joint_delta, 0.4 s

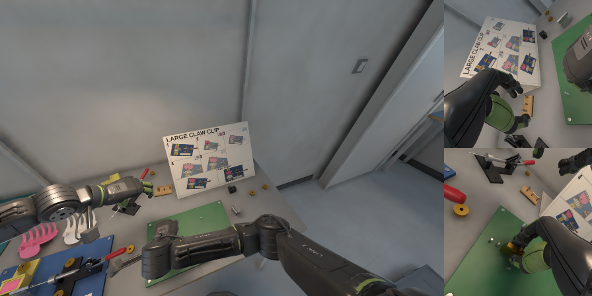R joints 46 -9 -92 94 8 -92 81, 328 188 32, 3 2 -100, 96 28 4, 8, tips 15 35 125, 24 57 126, 6 58 125, -10 43 56, -22 42 51. L joints 88 85 -105 127 67 -29 -4, 420 269 161, 30 3 -95, -61 78 -16, 39, tips 15 -20 124, 24 -74 125, 6 -74 125, -10 -40 66, -21 -39 60. Torso joints 455. Base. Head -3 39. Camera 108 -1 636, 78 -4 -63, -6 -100 0

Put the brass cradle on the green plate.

R500500499499500501500502t500498500i500502500m500502500r500499500l500500500 L500500500499501500499506t500503500i500498500m500497500r500500500l501500499 B500500500
